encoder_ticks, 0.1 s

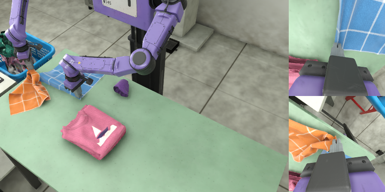R joints 78 72 72 101 -79 -72 98, 448 -380 854, 0 1 -100, -72 -70 -1, 2. L joints 58 7 91 77 -92 -96 12, 439 -55 823, 0 -1 -100, -100 -1 0, 2. Torso joints 842. Base. Camera 984 705 1835, -54 -36 -76, -55 84 0
2938,2864,2865,3193,1144,1223,3159,2,2703,2129,3083,2929,999,961,2184,2,842,0,0,2048

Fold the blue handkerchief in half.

2943,2866,2865,3191,1145,1216,3159,0,2704,2132,3083,2926,1004,958,2181,0,842,0,0,2048
